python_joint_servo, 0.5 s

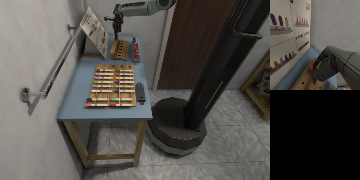R joints 16 32 44 -35 -58 70, 684 -262 853, 0 0 -100, 33 -94 0, 5, tips 19 38 150, 21 74 151, 8 52 90, -14 48 80. Torso joints 816. Base. Camera 328 938 1415, 9 -71 -69, -98 -18 6
arm.servo_j([0.274, 0.550, 0.768, -0.619, -1.006, 1.218])
arm.gripper.move(0.005)
arm.move_thumb(0.019, 0.038, 0.150)
arm.move_index(0.021, 0.074, 0.151)
arm.move_middle(0.008, 0.052, 0.090)
arm.move_ring(-0.014, 0.048, 0.080)
torso.move(0.816)
base.move(0.000, 0.000, 0.000)

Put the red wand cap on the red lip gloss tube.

arm.servo_j([0.344, 0.419, 1.123, -0.359, -0.993, 0.639])
arm.gripper.move(0.000)
arm.move_thumb(0.020, 0.053, 0.145)
arm.move_index(0.023, 0.060, 0.146)
arm.move_middle(0.008, 0.052, 0.082)
arm.move_ring(-0.014, 0.048, 0.074)
